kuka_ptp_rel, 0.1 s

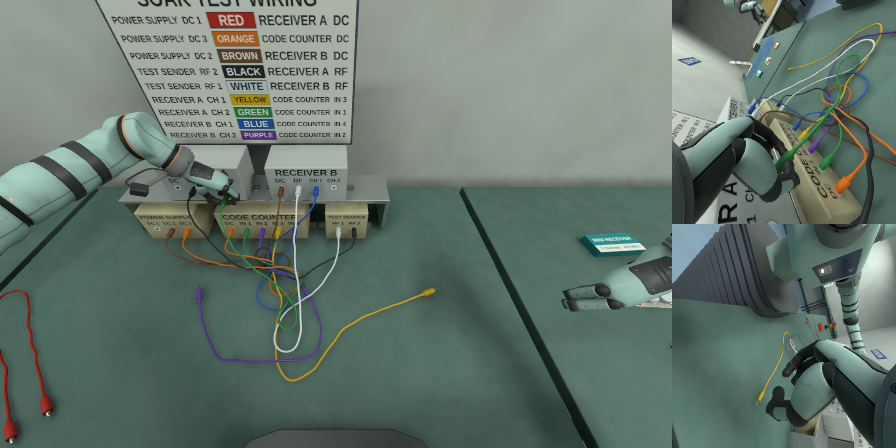R joints -11 81 28 119 155 -98 -62, 331 -353 199, 32 12 -94, -34 94 0, 8, tips 14 25 90, 15 54 91, 5 36 63. L joints 72 62 -57 72 -87 81 81, 590 252 150, 18 0 -98, 0 100 0, 1, tips 15 -28 90, 16 -47 92, 5 -38 53. Torso joints 230. Base. Head 0 39. Camera 152 -1 554, 68 0 -73, 0 -100 0

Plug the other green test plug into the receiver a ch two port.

R: PTP_REL {A1 0.04, A2 0.02, A3 -0.06, A4 -0.04, A5 0.00, A6 0.01, A7 -0.02}
L: PTP_REL {A1 0.93, A2 -0.86, A3 -0.65, A4 -2.05, A5 0.01, A6 1.63, A7 -0.96}
L: GRIP(0.0)
